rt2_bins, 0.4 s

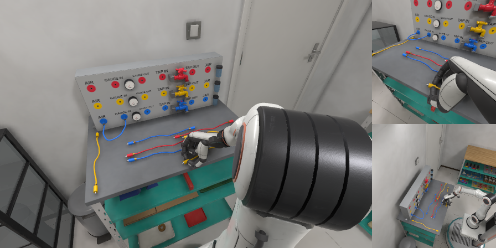R 457 -72 -2, -5 49 -87, 99 12 1, 0, tips 26 50 154, 26 78 156, 9 64 88, -14 61 79, -31 59 72. Base. Head -23 38. Camera 19 122 586, 72 -31 -62, -40 -92 0

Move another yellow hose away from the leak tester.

0 128 128 128 128 128 128 250 127 118 132 127 136 132 128 128 128 129 128 128 127 128 128 128 128 128 128 128
